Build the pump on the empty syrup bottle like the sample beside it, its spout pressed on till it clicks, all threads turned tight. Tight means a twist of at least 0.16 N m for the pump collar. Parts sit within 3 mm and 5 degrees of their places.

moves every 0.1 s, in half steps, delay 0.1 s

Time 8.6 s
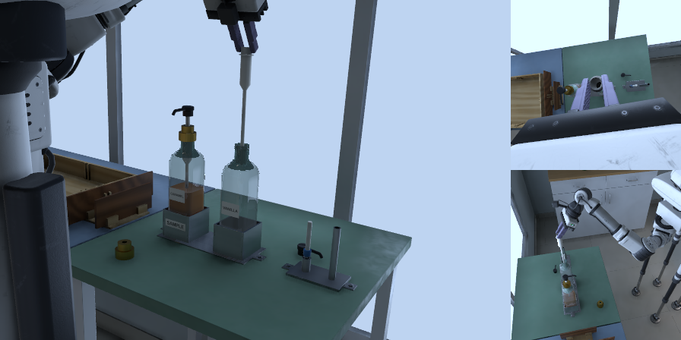C516 R498516509524581553591501458022e412518449

R500608500
R500588500
R500568500
R499552499
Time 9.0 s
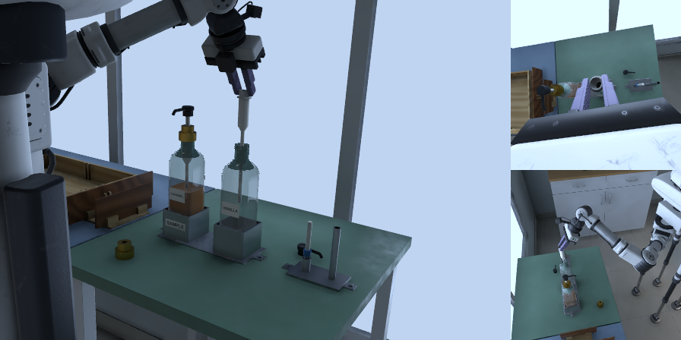C516 R498536509524581553590500457022e407529451

R499548499
R500550500
R500556500
R500562500
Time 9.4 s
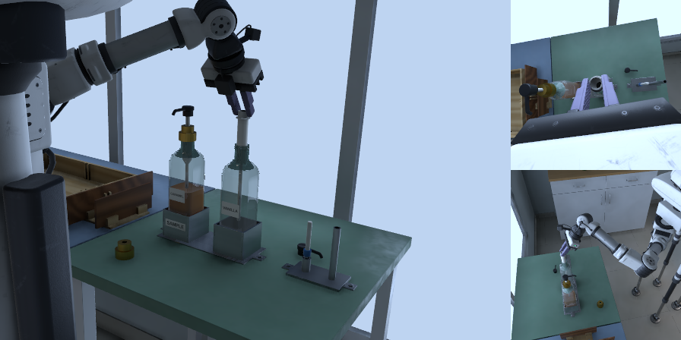C516 R498546509524581553590500457022e404534451

R500558500
R500548500
R500532500
R500516500
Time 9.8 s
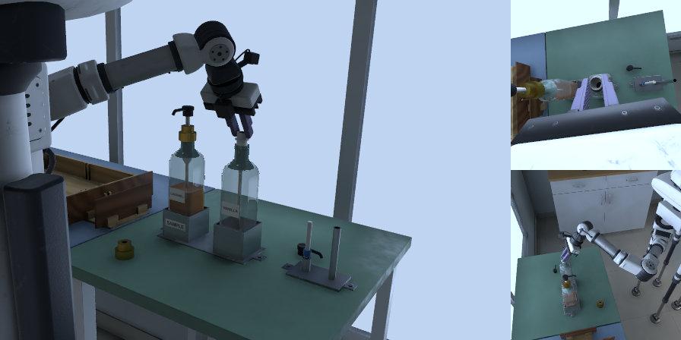C516 R498557509525581553590500457022e402539452

hold
hold
R500502500500500500518
hold
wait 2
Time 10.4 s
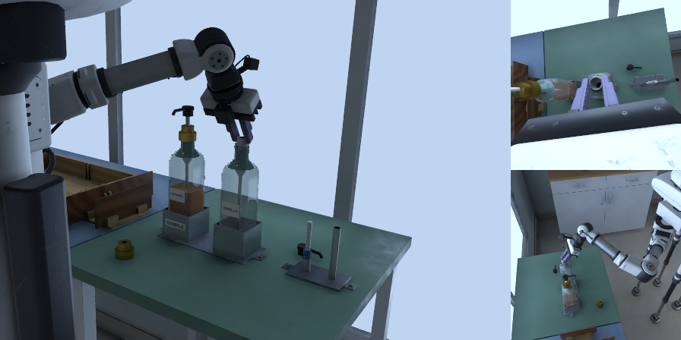C516 R498558508525581553590500457024e402540452

hold
hold
R500496500500500500497
R500484500
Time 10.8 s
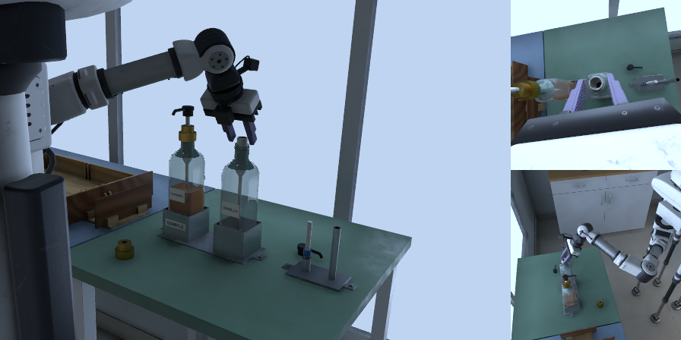C516 R498558509525581553590500457040e402540452

R503470497
R516460488500508500500
R535462473500514500500
R557490459500516500500
